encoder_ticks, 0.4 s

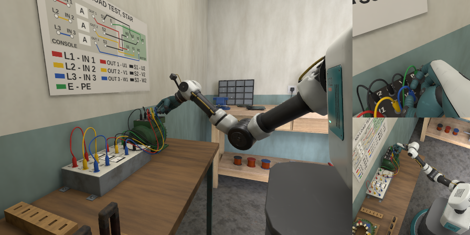R joints 51 22 86 28 -73 53, 709 -333 179, 45 58 -68, 79 -61 2, 6, tips 18 31 106, 19 60 108, 7 45 63, -10 43 56, -22 42 51. Torso joints 246. Base. Camera 176 367 306, 50 -85 -17, -86 -51 -2
2632,2299,3025,2367,1217,2654,6,18,31,106,19,60,108,7,45,63,-10,43,56,-22,42,51,246,0,0,2048

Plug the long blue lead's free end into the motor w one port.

2679,2277,3003,2320,1147,2627,0,17,37,106,19,54,108,6,43,74,-10,40,66,-21,39,60,246,0,0,2048
